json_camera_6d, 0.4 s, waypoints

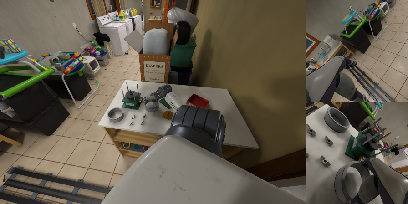R -12 21 829, 7 59 80, -89 -33 31, 96, tips 15 -13 122, 22 114 119, 4 112 123, -12 107 121, -28 104 102. L -487 18 340, 0 70 72, 85 37 -37, 96, tips 15 12 123, 21 -106 124, 4 -106 125, -13 -107 122, -28 -104 102. Base. Head -58 46. Camera 661, 0 -70 -72
{"right": {"position": [-0.012, 0.021, 0.829], "rotation": [-0.449, 0.738, -0.504, -0.891, -0.328, 0.314], "gripper": 0.096, "thumb": [0.015, -0.013, 0.122], "index": [0.022, 0.114, 0.119], "middle": [0.004, 0.112, 0.123], "ring": [-0.012, 0.107, 0.121], "little": [-0.028, 0.104, 0.102]}, "left": {"position": [-0.487, 0.018, 0.340], "rotation": [0.523, -0.610, 0.595, 0.852, 0.374, -0.366], "gripper": 0.096, "thumb": [0.015, 0.012, 0.123], "index": [0.021, -0.106, 0.124], "middle": [0.004, -0.106, 0.125], "ring": [-0.013, -0.107, 0.122], "little": [-0.028, -0.104, 0.102]}, "base": [0.000, 0.000, 0.000], "head": [-1.020, 0.798]}

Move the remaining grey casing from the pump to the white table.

{"right": {"position": [-0.012, 0.037, 0.847], "rotation": [-0.448, 0.740, -0.502, -0.891, -0.328, 0.312], "gripper": 0.096, "thumb": [0.011, 0.004, 0.123], "index": [0.021, 0.096, 0.125], "middle": [0.004, 0.096, 0.125], "ring": [-0.011, 0.098, 0.123], "little": [-0.028, 0.104, 0.102]}, "left": {"position": [-0.487, 0.018, 0.340], "rotation": [0.523, -0.610, 0.595, 0.852, 0.374, -0.366], "gripper": 0.096, "thumb": [0.015, 0.012, 0.123], "index": [0.021, -0.106, 0.124], "middle": [0.004, -0.106, 0.125], "ring": [-0.013, -0.107, 0.122], "little": [-0.028, -0.104, 0.102]}, "base": [0.000, 0.000, 0.000], "head": [-1.019, 0.797]}
